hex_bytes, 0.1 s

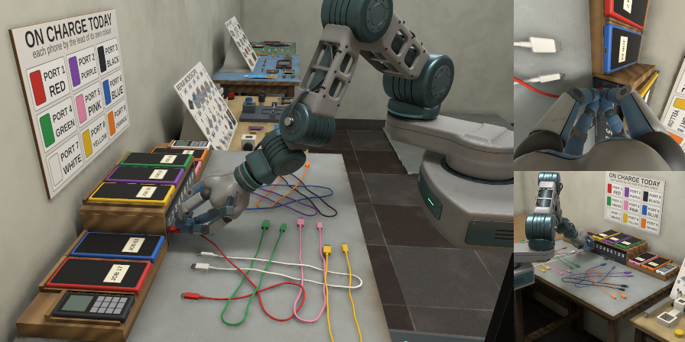R -148 478 765, -76 64 5, -40 -54 74, 1, tips 0 -10 159, 11 0 158, 0 11 158, -11 0 159. Base. Camera 530, 0 42 91, 100 0 0

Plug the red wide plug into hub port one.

80A80C7D5800800800F1B8007A681885480081980085481379B800819800800800
